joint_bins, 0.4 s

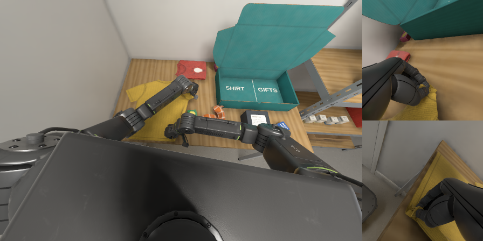R joints 43 17 -92 104 44 -59 -5, 283 85 829, 1 -15 -99, -6 99 -15, 0, tips 12 37 102, 16 48 106, 3 47 105, -10 41 103, -23 43 92. L joints 33 10 -45 72 20 -55 15, 576 19 836, 0 0 -100, -90 43 0, 0, tips 13 -40 101, 18 -49 105, 4 -48 104, -10 -45 102, -23 -47 92. Torso joints 820. Base. Camera 112 11 1466, 40 7 -91, 18 -98 0

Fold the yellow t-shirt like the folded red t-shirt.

128 130 128 128 130 130 126 0 128 128 128 128 128 128 128 128 128 128 128 128 128 128 128 128 127 127 127 125 128 129 0 128 128 128 128 128 128 128 128 128 128 128 128 128 128 128 128 128 128 128
